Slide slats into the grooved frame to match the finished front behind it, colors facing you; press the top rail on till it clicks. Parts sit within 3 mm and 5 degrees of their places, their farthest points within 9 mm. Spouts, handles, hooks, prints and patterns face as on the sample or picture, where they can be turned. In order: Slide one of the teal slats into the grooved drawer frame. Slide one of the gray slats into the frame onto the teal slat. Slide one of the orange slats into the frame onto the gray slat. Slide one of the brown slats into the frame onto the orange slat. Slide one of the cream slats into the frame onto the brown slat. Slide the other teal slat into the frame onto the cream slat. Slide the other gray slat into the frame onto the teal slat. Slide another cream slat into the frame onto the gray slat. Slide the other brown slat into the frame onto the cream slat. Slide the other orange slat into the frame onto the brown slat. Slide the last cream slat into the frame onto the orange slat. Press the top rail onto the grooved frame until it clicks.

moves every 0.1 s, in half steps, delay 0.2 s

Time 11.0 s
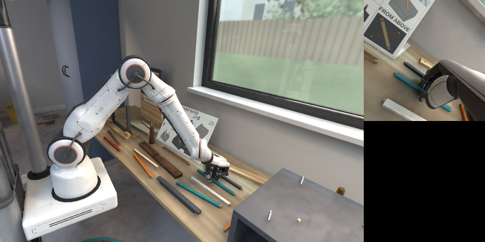C523 R549669467508599507574490566009t522552675i533583677m509583677r486557592l470556583e462528420

R498496499t503533486r500500496
R498490499t503532486r500501496l500501497
R498480499t503531487r500501496l500501497
R498464499t503530488i498484494m499485493r500501496l500501497
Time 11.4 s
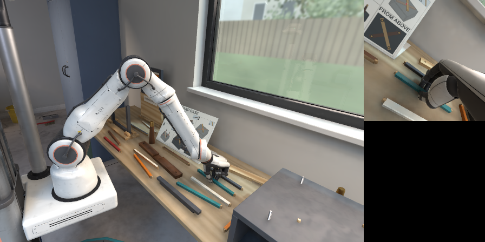C523 R549669466508599507574489566007t522553675i533582677m509581677r486557587l470557578e462527420

R496448502t503529488i498485494r499501496l500501497
R492428509t502528489m498486494l500501497
R485414514t502527490i497487495r499502498l500501498
R479404520501500498500t502526490m499487494
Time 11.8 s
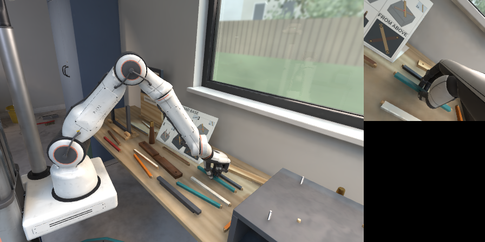C523 R549662467508599507574489566007t522553675i534581677m510582677r486558582l469558574e458524419

R473404525504500498500r500502499
R469404532t502525490i498488495r500502499
R466406533506500499500m499488494
R465404534507500497500
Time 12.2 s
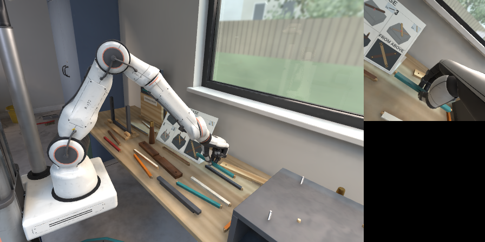C523 R545643471509599509574487566008t521553676i533581677m509582677r486560580l469559572e444515417

R462408535506498499500
R461410536506498499500t502526490i497487496m499487494
R460412538507500497500
R458410541507500497500
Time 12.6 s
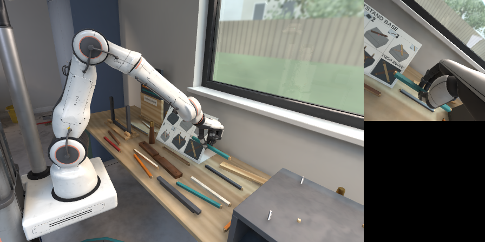C523 R538622479511599512574483565008t521553676i534581677m509582677r486561579l469559572e428509414

R458412541507500497500
R457416546508500498500
R453418548508498498500t502524490i498488495m498488494
R450422548508498496500
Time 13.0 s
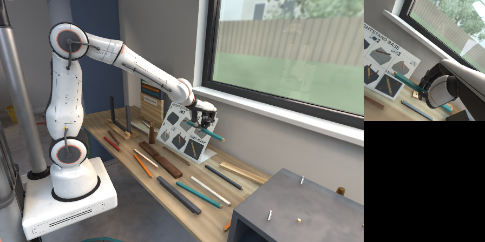C523 R529603488514598517574478564008t521553676i533581678m510582677r486561579l469559572e414506410

R446426551508500496500
R440432556508500496500t502526490i498487495m500488494
R437438561507500497500t502529489i498486495m500486494
R433450563506498499500t503530488
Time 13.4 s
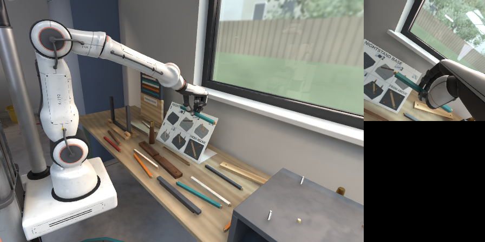C523 R518586499517596522573473563008t521552675i533581677m508581677r486561579l469559572e404505405

R430462564504498501500m499486493
R427472569504500501500t502528489
R427478569506500502500i497487495m499486493
R438486560
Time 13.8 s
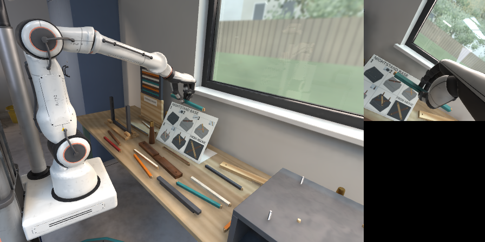C523 R504575513519595525572469562007t521553675i534581677m509582677r486561579l469559572e400505401

R451490547t502527490i498487495m499487494
R466496533
R478498519
R491498506t502526490i498488495
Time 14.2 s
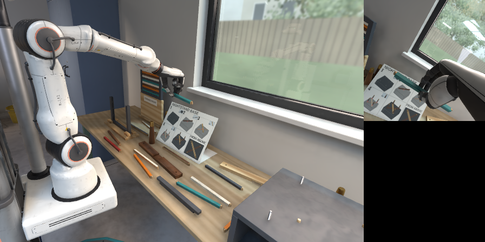C523 R491572526520594527572468561007t521553675i533581677m510581677r486561579l469559572e401505400

R497498501
Rt502525490i497489496m498488494
hold
hold
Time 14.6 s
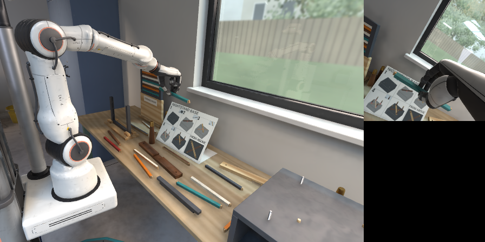C523 R488572529519594527572468561008t521552676i534581677m510582677r486561579l469559572e402505401

Rt502526490i498487495m500487494
R502498497
R502500497t502527489
hold
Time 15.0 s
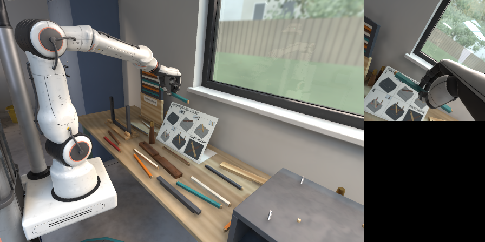C523 R488572529519594527572468561008t521553676i533582677m509581677r486561579l469559572e402505401

hold
hold
B499502500
Rt501526490 B499508500
B497518500
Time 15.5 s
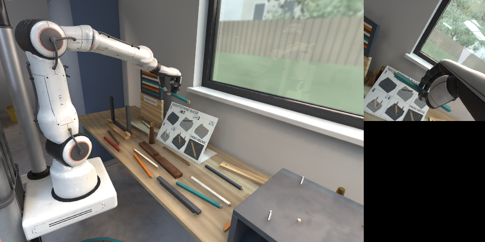C523 R488572529519594527572468561007t521553675i533581677m510582677r486561579l469559572e402505401

B496528500
B495536500
B494544500
B492551500
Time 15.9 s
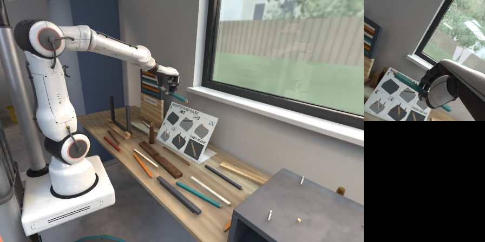C523 R484572534519594528572468561007t521553676i533581677m510582677r486561579l469559572e397505406

R498498499 B491556500
B490561500
B490564500
B490566500
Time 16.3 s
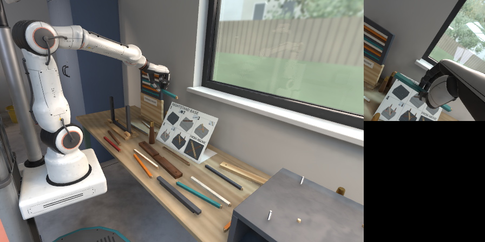C523 R469572550519594528572468561007t521553676i533581677m510582677r486561579l469559572e382505423

B490568500
B490568501
B490565501
B491561500
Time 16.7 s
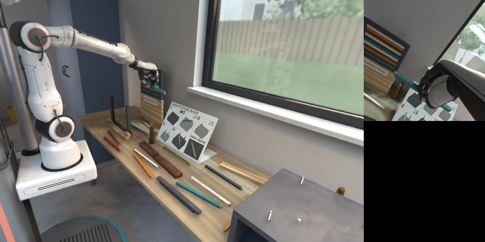C523 R450572572519594527572468561007t521553676i533581677m510582677r486561579l469559572e363505445

B492557500
Rt501525490i498488496 B492552500
B493545500
B494538500
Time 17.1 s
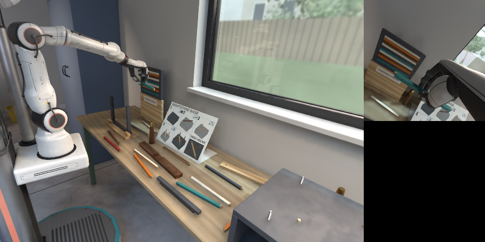C523 R432572593519594527572468561007t521553676i533581677m510582677r486561579l469559572e345505465

B496529500
B497519500
B498510500
hold
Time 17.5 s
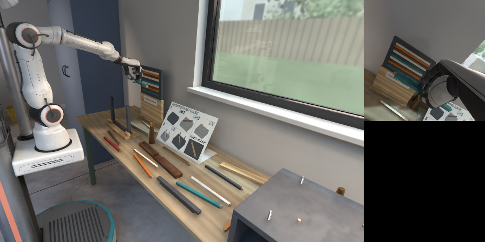C523 R420572607519594527572468561008t521553676i533581678m510582677r486561579l469559572e334505478

hold
hold
hold
R493502500
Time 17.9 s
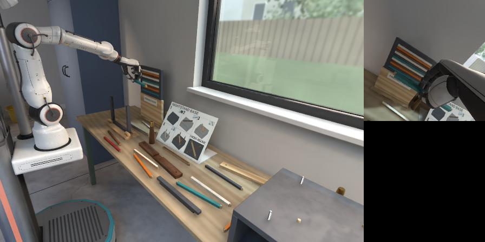C523 R419572608519594527572468561008t521553676i533581678m510581677r486561579l469559572e332505480

R486508500
R471518500
R457528502498500499500
R441540508498500496500
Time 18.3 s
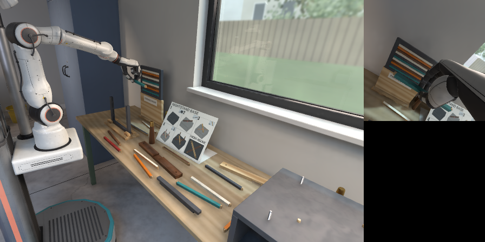C523 R417573608519594527572468561008t521553676i533581678m510582677r486561579l469559572e332505480

R430548511496498495500
R426554513495498497500
R427558516493500496500
R428560517493500496500
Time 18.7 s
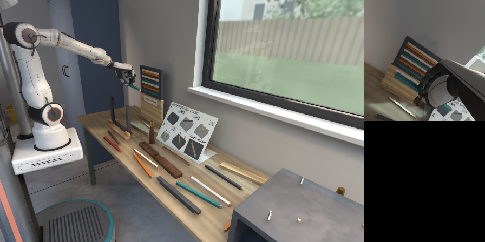C523 R405581610522594526571467562008t521553676i533581678m510581677r486561579l469559572e332505478

R431556516494498494500t501524491i498489496m498488495
R443550512495498497500
R456540511497498498500
R474526506
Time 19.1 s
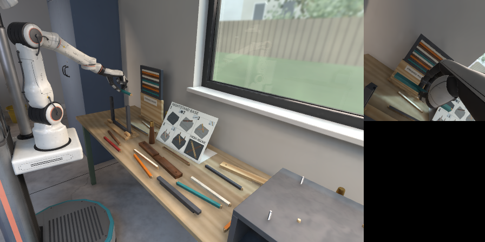C523 R390594614526594522569466563008t521553676i533581678m509582677r486561579l469559572e334505482

R484514502499500502500
R493506500
R498500499
hold
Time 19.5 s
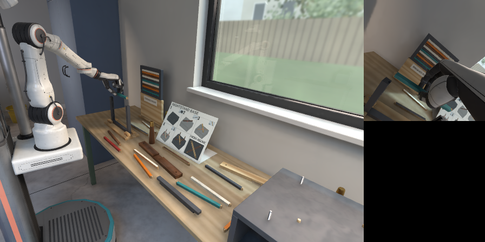C523 R383600616528594520569466564008t521553676i533581678m508582677r486561579l469559572e335505486

hold
hold
R503508495
R504516493498502499500
